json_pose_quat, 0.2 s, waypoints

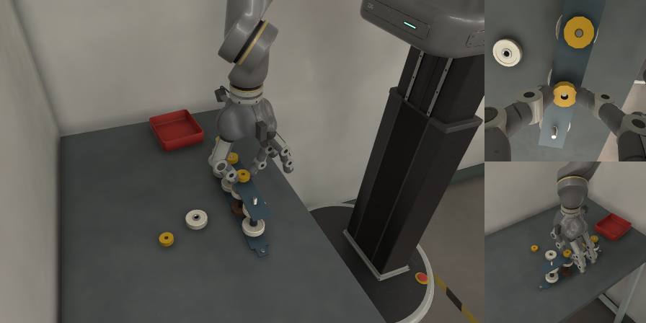R 505 100 124, 0 0 -100, -99 -16 0, 22, tips 0 -25 175, 30 95 176, 0 21 177, -30 94 176. Base. Camera 725 641 629, -29 -72 -63, -94 35 2
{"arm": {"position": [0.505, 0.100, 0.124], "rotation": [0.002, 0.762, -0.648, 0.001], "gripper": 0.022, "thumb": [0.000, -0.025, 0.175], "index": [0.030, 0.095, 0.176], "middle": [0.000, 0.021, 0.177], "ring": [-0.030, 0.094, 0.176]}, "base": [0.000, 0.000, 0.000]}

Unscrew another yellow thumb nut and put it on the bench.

{"arm": {"position": [0.505, 0.100, 0.125], "rotation": [0.000, 0.885, -0.466, -0.001], "gripper": 0.008, "thumb": [0.000, -0.014, 0.172], "index": [0.030, 0.095, 0.177], "middle": [0.000, 0.006, 0.171]}, "base": [0.001, 0.000, 0.001]}
